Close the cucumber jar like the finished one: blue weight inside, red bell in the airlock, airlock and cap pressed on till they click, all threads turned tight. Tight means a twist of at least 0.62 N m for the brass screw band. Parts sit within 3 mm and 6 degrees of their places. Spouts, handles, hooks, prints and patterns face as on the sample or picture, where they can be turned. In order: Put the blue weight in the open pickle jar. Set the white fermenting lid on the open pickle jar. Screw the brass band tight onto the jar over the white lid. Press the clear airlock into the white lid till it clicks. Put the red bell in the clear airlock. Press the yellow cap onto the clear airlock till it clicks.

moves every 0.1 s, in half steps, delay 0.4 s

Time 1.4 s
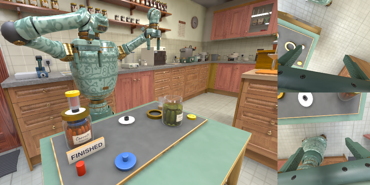C517 R438515412500600500435500424110e368476398 L527493488500600500566500576110e525456558

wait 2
B502501500
B505502499
R500500500 L500500500 B507503498
B509504498
B511505498
R500498502 B513506497
B514506496
B516507496
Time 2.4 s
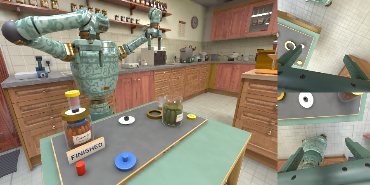C517 R440516411500600500434500425110e370476397 L530493487500600500566500575110e527456557

B518508496
B520509496
B521509495
B523510495
B523510495
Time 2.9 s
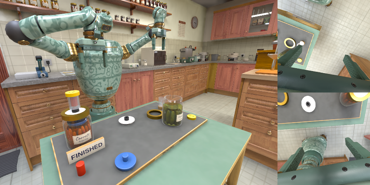C517 R447515408500600500433500426110e377476395 L538493482500600500567500574110e536456552

B524510495
B525511494
B525511494
B526511494
B525511494
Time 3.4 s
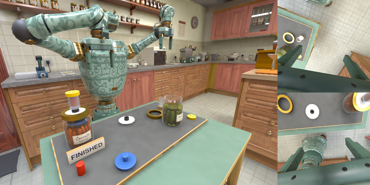C517 R457515403500600500432500427110e387476391 L549493476500600500568500573110e549456545

B526511494
B526511494
B525511495
B524511495
B522510495
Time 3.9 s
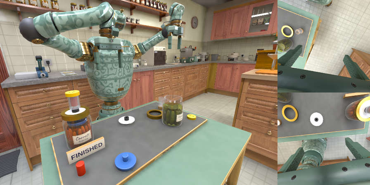C517 R468515397500600500430500428110e398476387 L562493468500600500570500572110e564456537

B522509495
B521509495
B519509496
B517508496
B516507496
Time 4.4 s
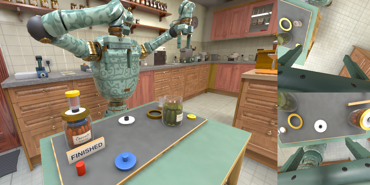C517 R479515391500600500429500430110e408476383 L574493460500600500571500570110e577456530

B514506497
B512505498
B510504498
B508504498
B506503498
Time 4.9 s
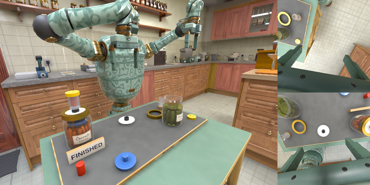C517 R486515387500600500428500431110e415476379 L583493454500600500572500569110e586456524

B504501499
hold
hold
hold
hold
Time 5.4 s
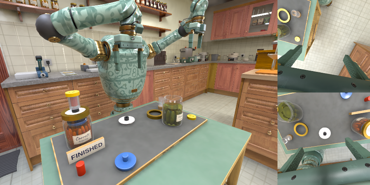C517 R490515385500600500427500431110e419476378 L586493452500600500573500569110e590456522

hold
hold
hold
R498514486500506500460
R497532465500514500460
R494550445500522500460
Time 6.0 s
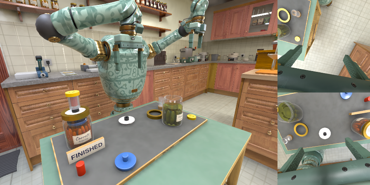C517 R490515385500600500427500431110e419476378 L586493452500600500573500569110e590456522

R494560432500528500469
R493568426498532500500
R495568424498532500500
R495568424498532500500
R494570422498532500500
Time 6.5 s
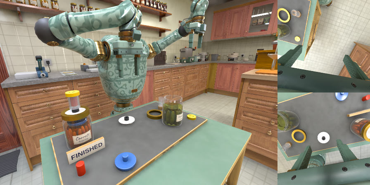C517 R489525374500600501418500443044e417481377 L586493452500600500573500569110e590456522

R494570422498530500500
R496570422498530500500
R496570422498532500500
R495568424498532500500
R495566426498532500500
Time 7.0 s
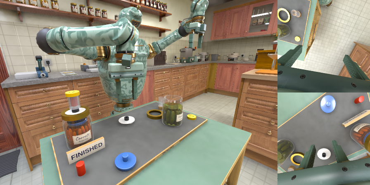C517 R488544354500600501405500469044e418490376 L586493452500600500573500569110e590456522

R496560431496528499500
R496546447496522499500
R498532463498514498500
R499516482498508498500
hold
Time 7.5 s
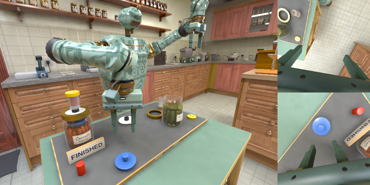C517 R487563334499600501400499497044e427498374 L586493452500600500573500569110e590456522

hold
hold
R500498500
R504510501
R508532499
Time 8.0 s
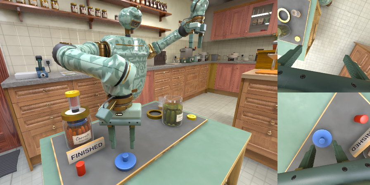C517 R486567329500600500400500504044e430500374 L586493452500600500573500569110e590456522

R506546499
R504548501
R500534502
R498516502
hold
R500498500
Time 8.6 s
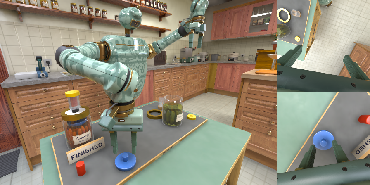C517 R488574329500600500400500504044e433505375 L586493452500600500573500569110e590456522

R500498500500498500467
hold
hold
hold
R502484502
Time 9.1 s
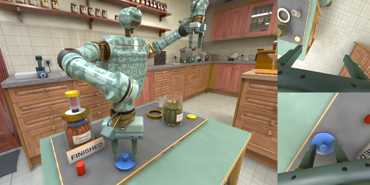C517 R488578329500600500400500504043e433506375 L586493452500600500573500569110e590456522

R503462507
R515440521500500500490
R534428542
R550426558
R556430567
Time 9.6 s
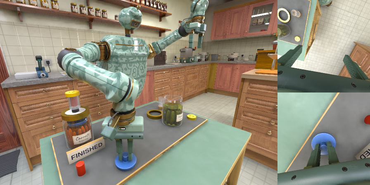C517 R488576329500600500400500503018e433504375 L586493452500600500573500569110e590456522

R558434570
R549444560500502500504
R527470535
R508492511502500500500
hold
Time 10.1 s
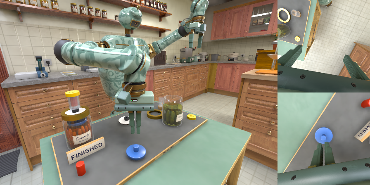C517 R499558342500600499400500503006e434495374 L586493452500600500573500569110e590456522

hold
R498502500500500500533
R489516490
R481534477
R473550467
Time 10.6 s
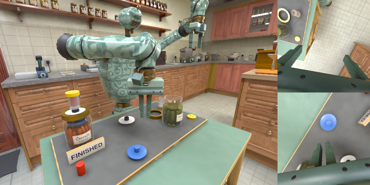C517 R504552348500600500400500504010e436493374 L586493452500600500573500569110e590456522

R468558461
R471550467
R479536477
R490518488
hold
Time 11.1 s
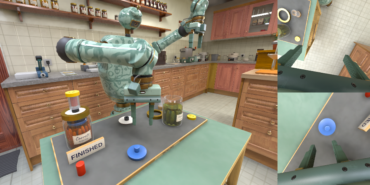C517 R500561342500600500400500504043e434498374 L586493452500600500573500569110e590456522

hold
hold
hold
hold
R498496502
hold
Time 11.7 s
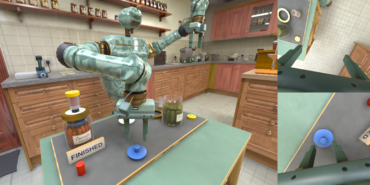C517 R496567338500600500400500504043e434500374 L586493452500600500573500569110e590456522

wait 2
R502522500
R502544500
R500552500
R500542500
R500524500
hold
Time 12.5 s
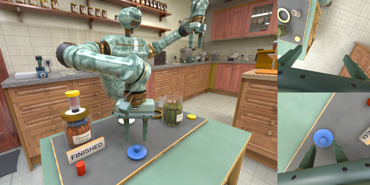C517 R496570338500600500400500504043e434503374 L586493452500600500573500569110e590456522

hold
R498498502500500498467
hold
hold
R500500500
